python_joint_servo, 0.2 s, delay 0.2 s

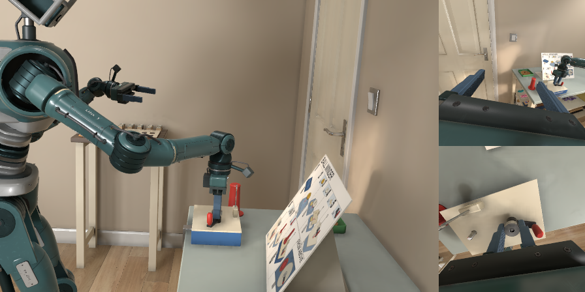R joints 54 34 -56 71 -121 91 49, 544 -260 873, -1 0 -100, -35 -94 0, 29. L joints -16 35 35 132 -88 49 -43, 421 307 1146, 83 -55 -7, -55 -82 -17, 110. Torso joints 461. Base. Camera 118 -1557 1363, 30 93 -21, 95 -30 5
right.servo_j([0.945, 0.591, -0.983, 1.241, -2.108, 1.586, 0.853])
right.gripper.move(0.029)
left.servo_j([-0.283, 0.617, 0.610, 2.299, -1.536, 0.861, -0.754])
left.gripper.move(0.110)
torso.move(0.461)
base.move(0.000, 0.000, 0.000)

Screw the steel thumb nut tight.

right.servo_j([0.909, 0.569, -0.910, 1.243, -2.166, 1.620, 1.467])
right.gripper.move(0.016)
left.servo_j([-0.283, 0.617, 0.610, 2.298, -1.536, 0.861, -0.755])
